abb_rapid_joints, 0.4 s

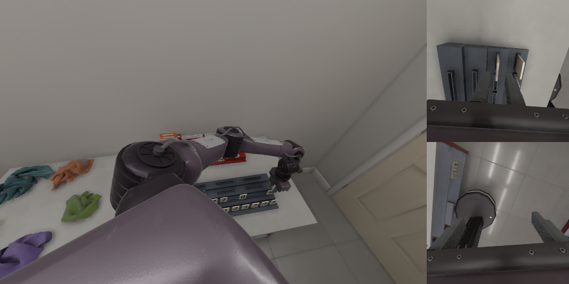R joints -19 125 24 122 -71 28 140, 399 -322 443, 0 0 -100, 0 -100 0, 110. L joints 59 22 -77 51 -71 -21 -92, 557 182 115, 0 0 -100, -41 -91 0, 24. Torso joints 928. Base. Head 57 46. Camera 101 66 840, 37 58 -73, 84 -55 0
T_ROB_R: MoveAbsJ [-19.3,125.0,23.6,122.0,-71.4,27.5,139.7], vmax, fine, tool0;
T_ROB_R: g_MoveTo 110.0;
T_ROB_L: MoveAbsJ [59.4,22.4,-77.3,50.9,-71.4,-21.4,-92.4], vmax, fine, tool0;
T_ROB_L: g_MoveTo 23.9;
Set_torso [928.2];
Set_base [0.0,0.0,0.0];
Set_head [56.9,46.4];

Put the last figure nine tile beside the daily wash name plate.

T_ROB_L: MoveAbsJ [59.1,22.1,-77.6,49.8,-70.5,-21.2,-93.2], vmax, fine, tool0;
